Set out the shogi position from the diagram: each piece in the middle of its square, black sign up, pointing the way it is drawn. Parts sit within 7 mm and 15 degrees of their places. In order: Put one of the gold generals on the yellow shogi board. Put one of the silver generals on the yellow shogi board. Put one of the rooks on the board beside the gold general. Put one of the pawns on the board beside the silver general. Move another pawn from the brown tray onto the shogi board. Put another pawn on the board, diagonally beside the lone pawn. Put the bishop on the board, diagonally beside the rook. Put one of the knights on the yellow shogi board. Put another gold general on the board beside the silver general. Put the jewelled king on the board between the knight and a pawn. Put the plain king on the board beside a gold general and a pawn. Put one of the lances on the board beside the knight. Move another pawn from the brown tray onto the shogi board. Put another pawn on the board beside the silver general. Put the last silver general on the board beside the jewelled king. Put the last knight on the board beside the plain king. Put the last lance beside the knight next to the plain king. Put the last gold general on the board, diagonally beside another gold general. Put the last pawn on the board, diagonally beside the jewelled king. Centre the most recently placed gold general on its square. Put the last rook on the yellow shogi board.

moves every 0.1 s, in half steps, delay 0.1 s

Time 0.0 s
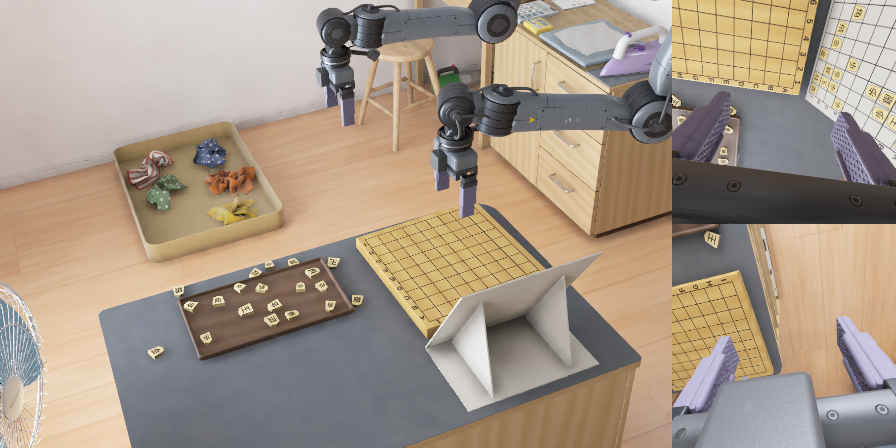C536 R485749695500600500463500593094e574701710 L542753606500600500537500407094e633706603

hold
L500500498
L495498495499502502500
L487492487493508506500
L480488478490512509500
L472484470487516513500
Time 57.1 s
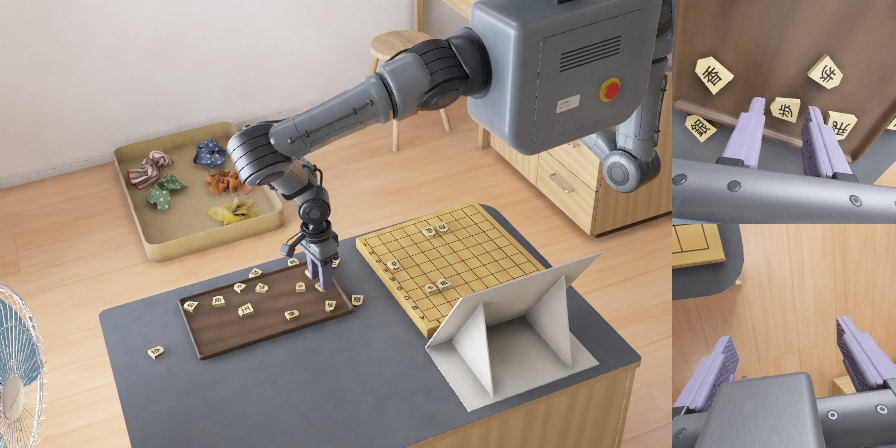C536 R584782722470595513459475588094e643763644 L470822629500600500446501584036e452702577

L500514502
L500510500500500500485
hold
hold
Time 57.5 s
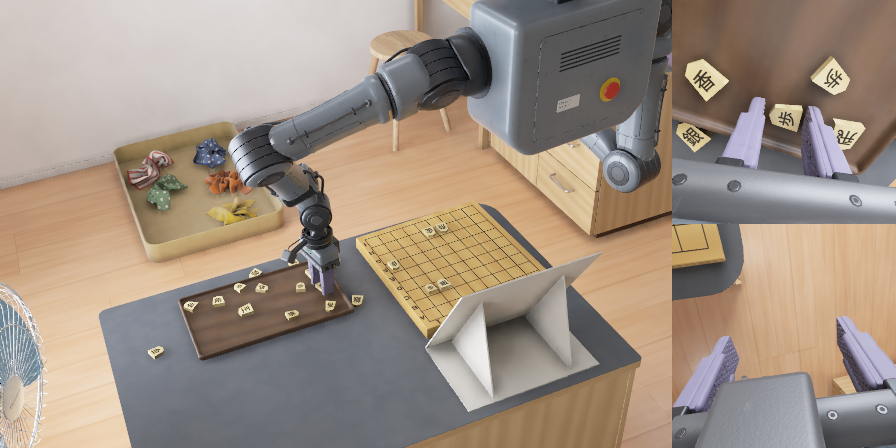C536 R584782722470595513459475587094e643763644 L470826629500600500446500584036e452704579

hold
hold
hold
L500498500500500500493
L500484500500500500504
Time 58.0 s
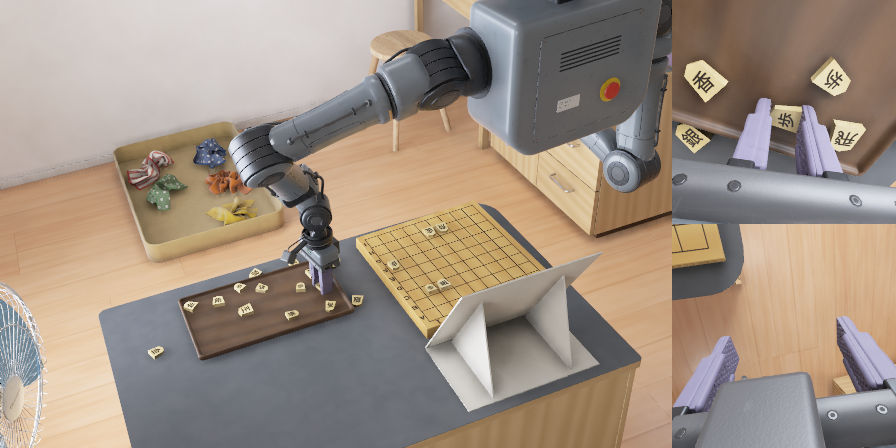C536 R584782722470595513459475588094e643763644 L470826629500600500446500584026e452704579

L502466501
L509454504
L523450511500502500500
L546456520500504500500
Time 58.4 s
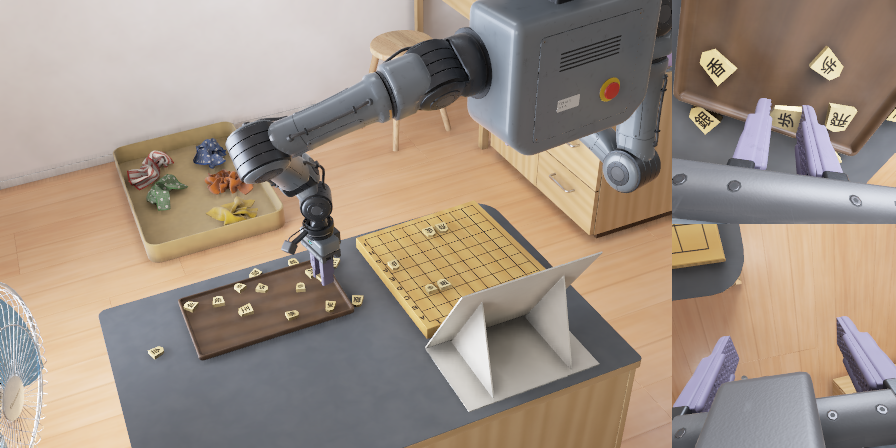C536 R584782722470595513459475588094e643763644 L473817630500600500446500584026e451699577

L569464531500508500500
L592480540500510500500
L604494547500510500500
L610500550500510500500
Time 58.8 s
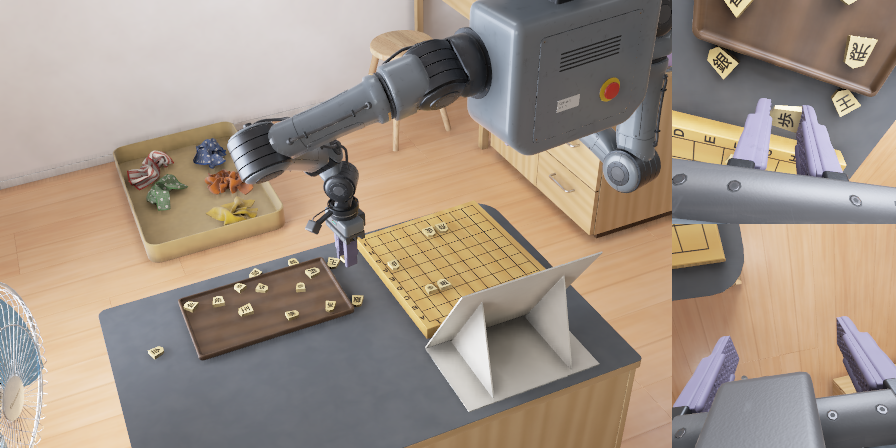C536 R584783722470595513459475588094e643763644 L488812637500600500451500587026e451703581

L608502548500512500500
L595504543500510500500e525564589
L578506535498508500500
L555512524498506500500
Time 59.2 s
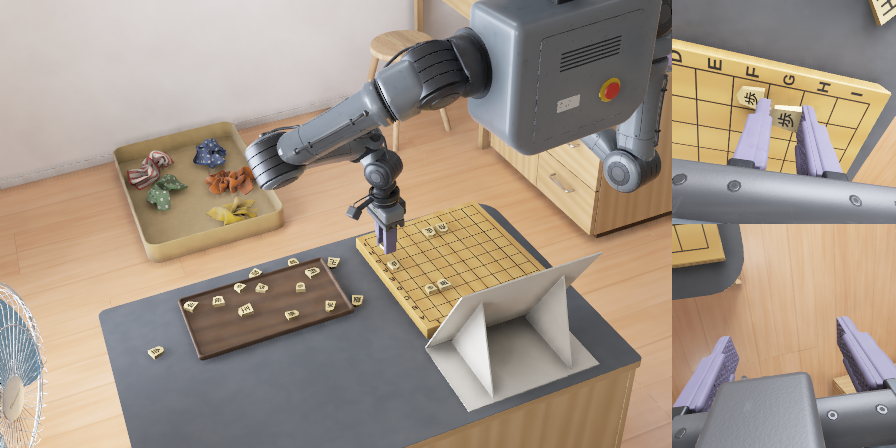C536 R584783722470595513459475588094e643763644 L510812647500600500458500591026e456719599

L532516513
L515510503
hold
hold
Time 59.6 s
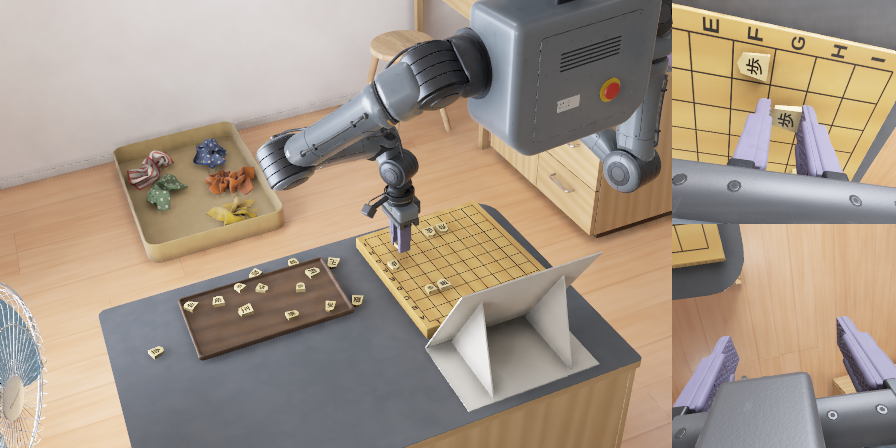C536 R584782722470595513459475587094e643763644 L517815650500600500460500592026e460725607

hold
hold
L498510500500502500500
L497520503
L499524502
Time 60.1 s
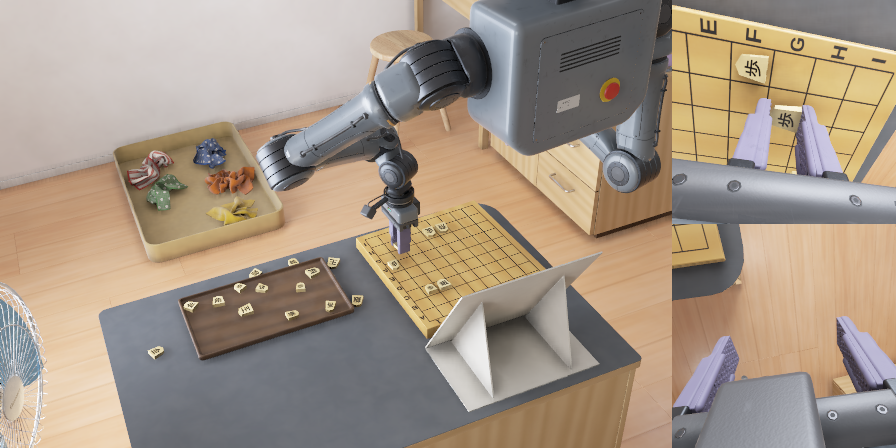C536 R584782722470595513459475588094e643763644 L516816650500600500460500592026e460725607

L500520500
L500514500
L500510500502500500510
L500504500502500500506
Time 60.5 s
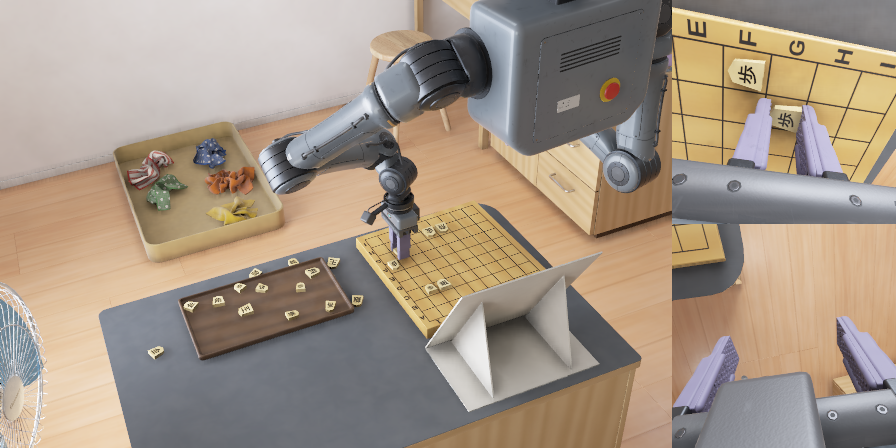C536 R584782722470595513459475588094e643763644 L516820650500600500461500592026e461727606

hold
hold
hold
hold
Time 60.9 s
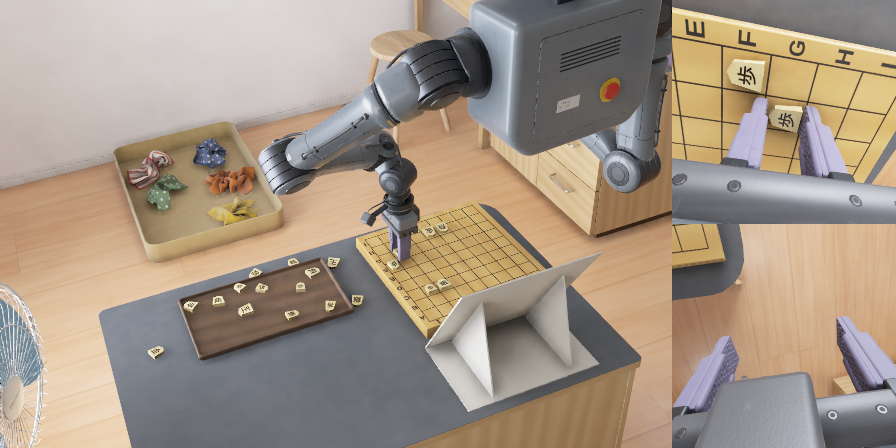C536 R584782722470595513459475588094e643763644 L516820650500600501461500592032e461727606

L500498500
L500486500
L498472500
L487462497500502500500
L473462492498502500507
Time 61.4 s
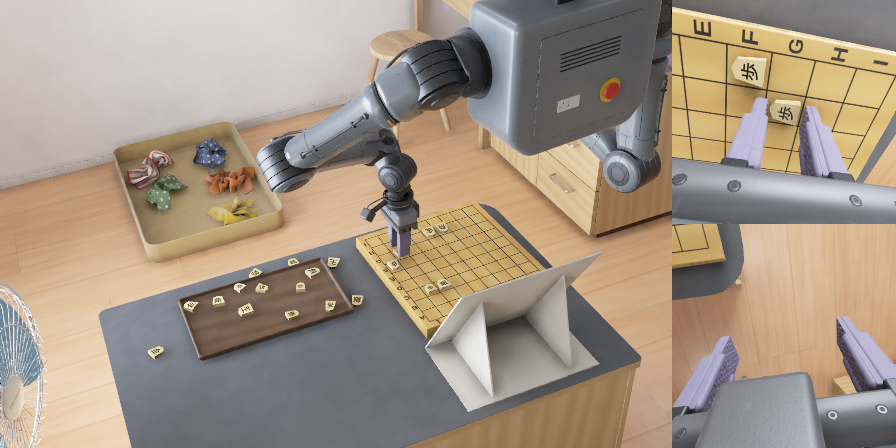C536 R584782722470595513459475587094e643763644 L516816650500600501461499592032e460726606

L449476485498502500500
L426494481500504500500
L399500472500506500500
L384500468500506500500
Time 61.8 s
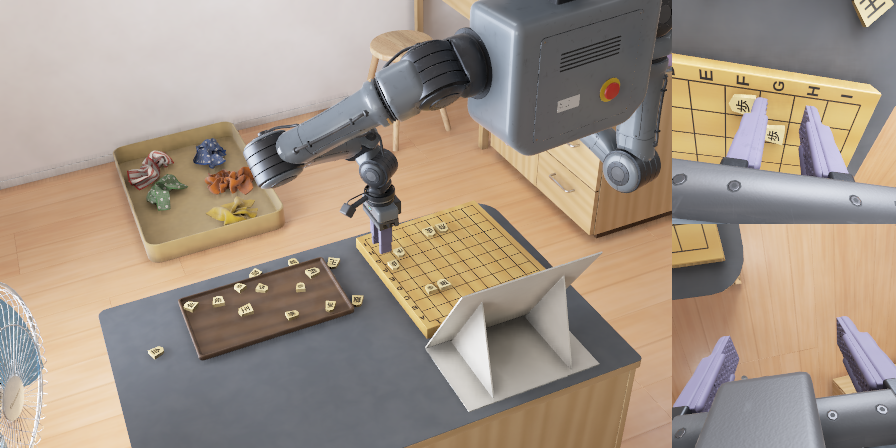C536 R584782722470595513459475587094e643763644 L503812646500600500463500593034e455718599

L377500467500506500500
L377500467500506500500
L379500467502506500500
L377500467502506500500
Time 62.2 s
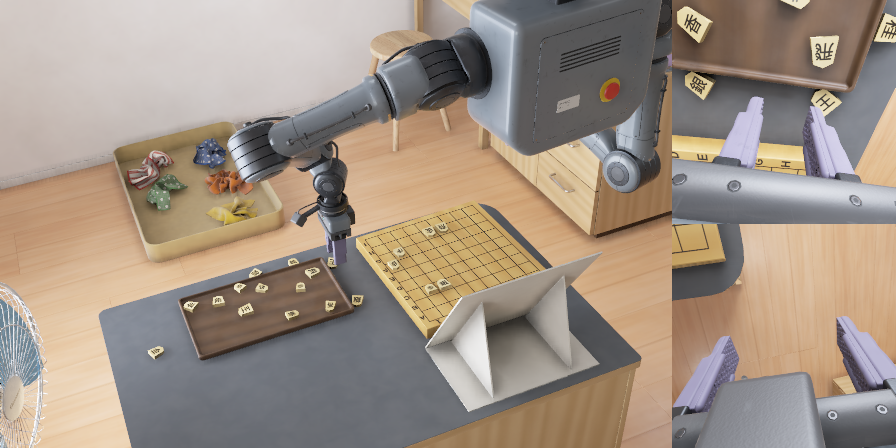C536 R584782722470595513459475588094e643763644 L476812639500600500467500595039e451704583

L377500465500508500500
L377500467500508500500
L378500469500506500500
L377500467500506500500
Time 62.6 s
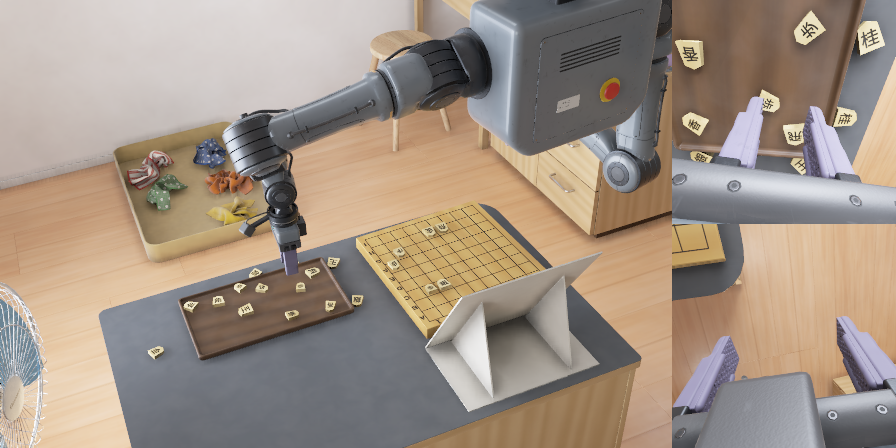C536 R584782722470595513459475588094e643763644 L445812631501600500473500596039e451695575

L377506467500506502500
L382514468500506502500e496506517
L397524473500506500500
L414528477
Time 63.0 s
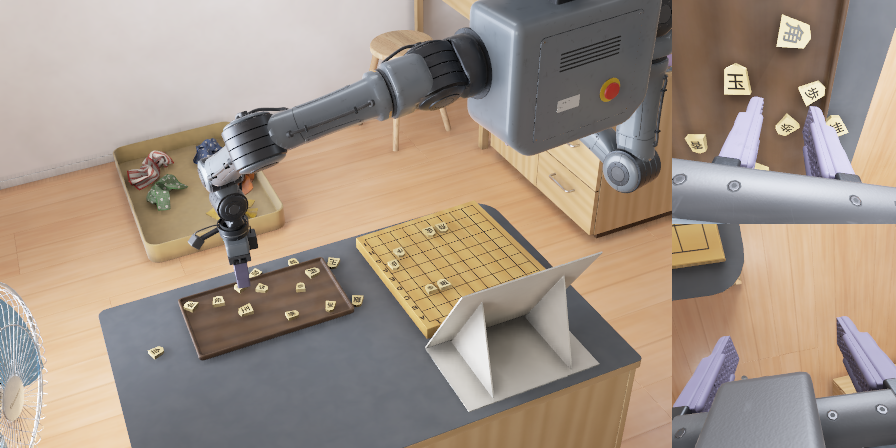C536 R584782722470595513459475588094e643763644 L420815625501600500478500598039e450696578

L442528483500502502500
L465520490500502502500
L485510495
hold
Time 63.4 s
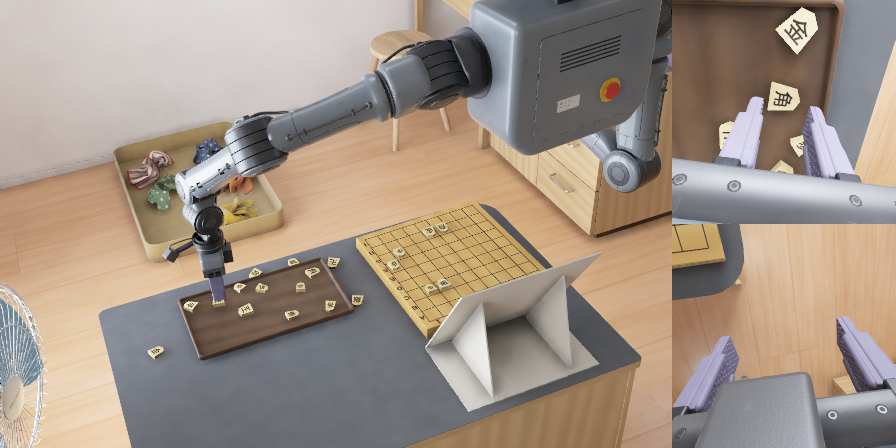C536 R584782722470595513459475588094e643763644 L411819622501600501479500598039e450700582

hold
L500514500
L500528500
L502530501498498500500
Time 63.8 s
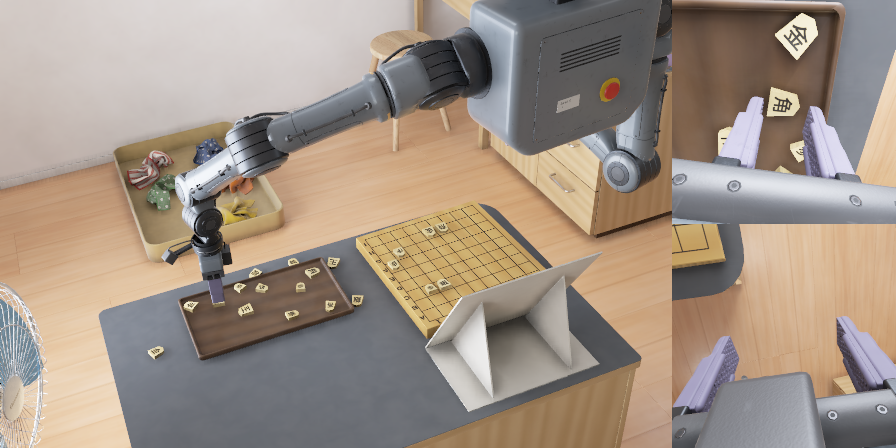C536 R584782722470595513459475588094e643763644 L410822622500600501479500598039e450701583

L502524500
L500516500500500500500
L498508500500500500486
hold
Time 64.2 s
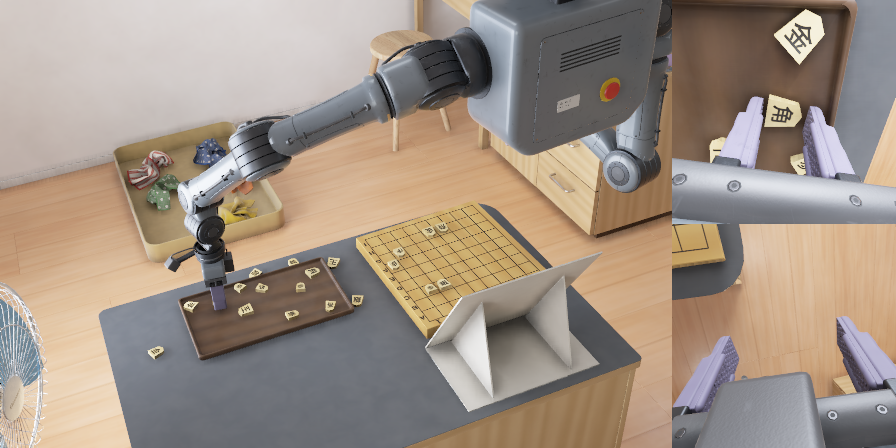C536 R584782722470595513459475588094e643763644 L411826622500600500478500598039e451705586

hold
L500500500
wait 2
L502498500500500500493
L502484500500500500504
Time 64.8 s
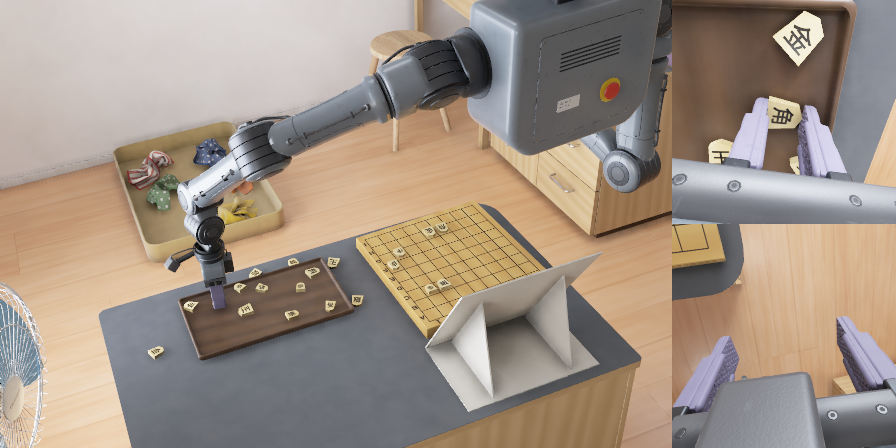C536 R584782722470595513459475588094e643763644 L411826622500600500478500598030e451705586

L502468500500502500500
L509454504500508500500
L525450509500516500500
L551454515500528500500
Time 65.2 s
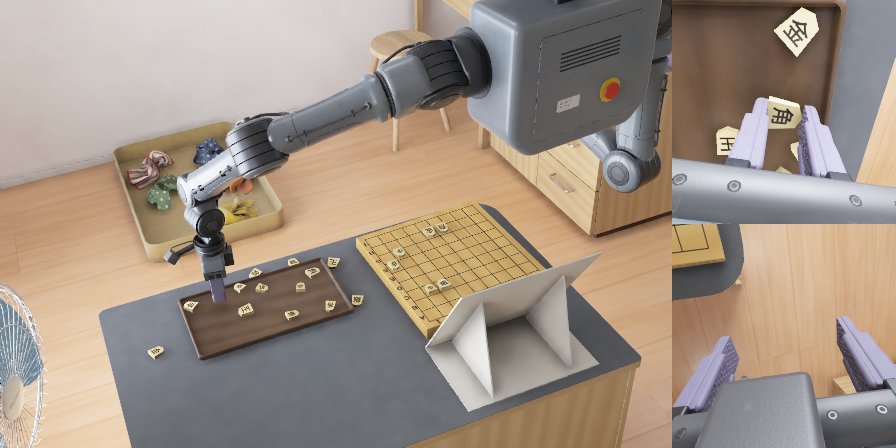C536 R584782722470595513459475588094e643763644 L412820622500600500481500598030e450701582

L575464523500542500500
L598480530500558498500
L614494537500568498500
L620500537500570498500
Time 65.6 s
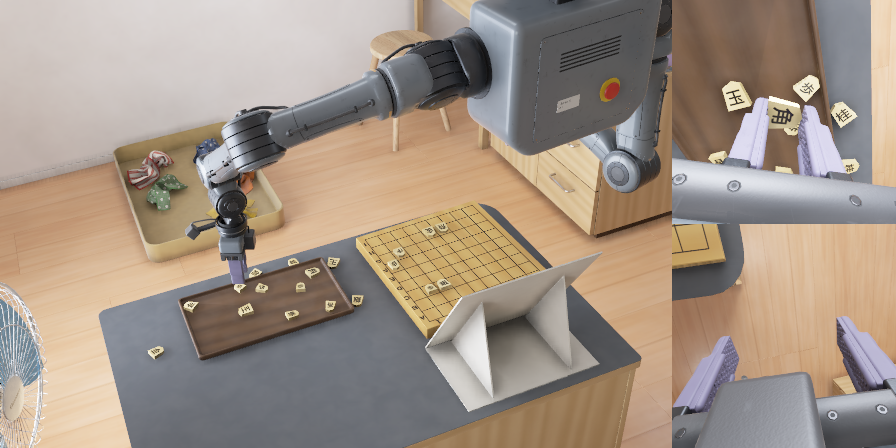C536 R584782722470595513459475588094e643763644 L427812627499600500512500599030e450694576

L622502537500570500500
L620502537500570500500
L620500537500570498500
L620500539500570498500e497528538
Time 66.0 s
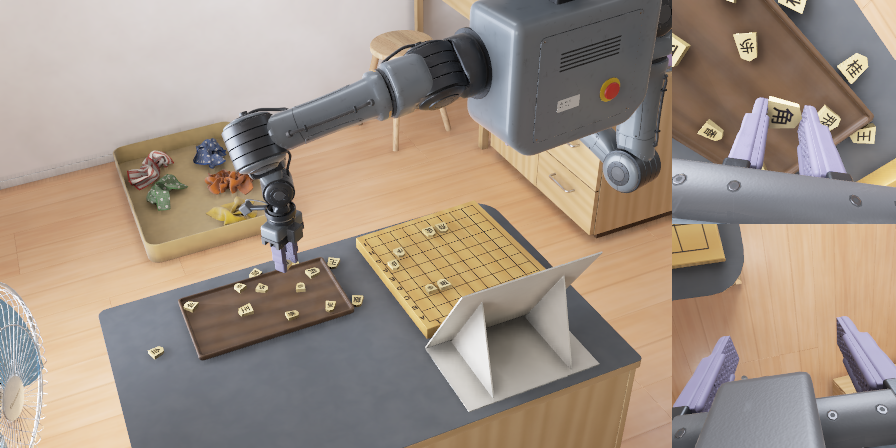C536 R584782722470595513459475588094e643763644 L454812635499600500562501579030e450696577

L618502538500570500500e497532550
L618500540500570500500
L620500537500570498500
L620500537500570498500
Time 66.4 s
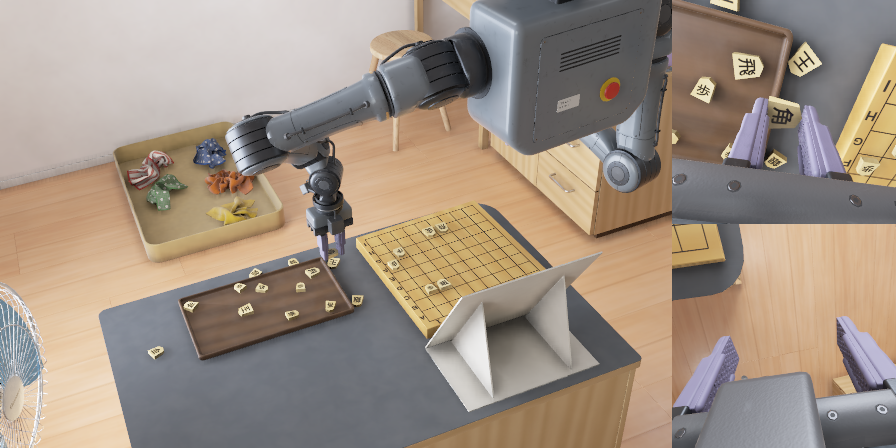C536 R584782722470595513459475588094e643763644 L480812644499600500594500535030e450703588

L620502537500570500500
L620502537500570500500
L620500537500570500500
L620500537500570500500e547546620
